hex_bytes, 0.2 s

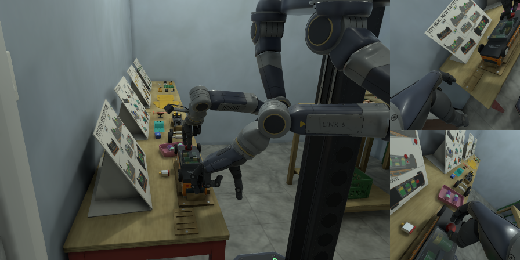R -18 415 1001, -1 100 0, -20 0 98, 21, tips 15 30 124, 24 65 125, 6 65 125, -10 40 62, -22 40 57. L 67 376 601, 0 100 0, 95 0 -30, 90, tips 15 6 124, 24 -100 126, 7 -100 125, -10 -41 66, -22 -39 59. Base. Camera 530, 1 34 94, 100 -2 0

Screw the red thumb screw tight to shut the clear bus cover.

7FE7FB7E47F97FA647B078017EE7FB8008008008008008008008008008017FD80D8008008008008008000F6800800800800800800800800800800800800800800800800800800
